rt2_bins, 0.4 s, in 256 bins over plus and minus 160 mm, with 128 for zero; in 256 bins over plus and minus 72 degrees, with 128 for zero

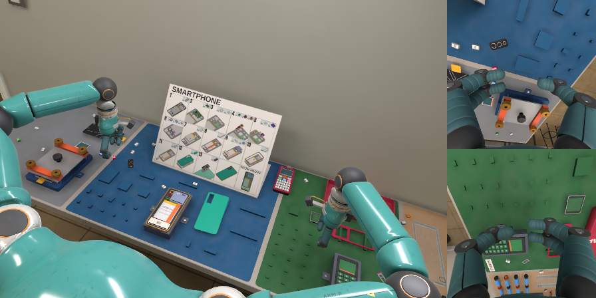R 493 -406 95, 2 2 -100, 100 -2 2, 19, tips 0 -19 129, 12 17 130, -12 17 130. L 537 323 109, -4 1 -100, -96 -27 4, 47, tips 0 33 130, 12 -32 131, -12 -32 131. Base. Camera -161 -262 881, 73 20 -65, 34 -94 9

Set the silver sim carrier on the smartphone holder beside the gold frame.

0 135 53 128 128 128 96 218 128 129 128 128 129 128 128 129 128 128 128 128 128 128 128 159 128 128 128 128 128 128 128 128 128 128 128 128
